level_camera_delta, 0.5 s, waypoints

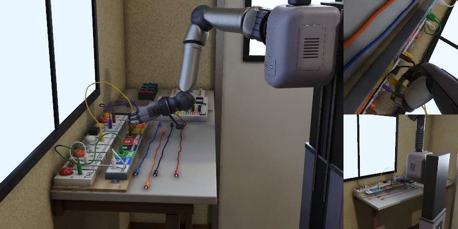R -141 486 1583, -74 39 55, -60 -1 -80, 0, tips 15 31 90, 15 50 91, 5 37 53, -8 36 47. Base. Camera 543, 0 28 96, 100 0 0

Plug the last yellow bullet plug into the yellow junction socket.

R502511499480499476500t500508496i501492496m500500500r500500500 B500500500
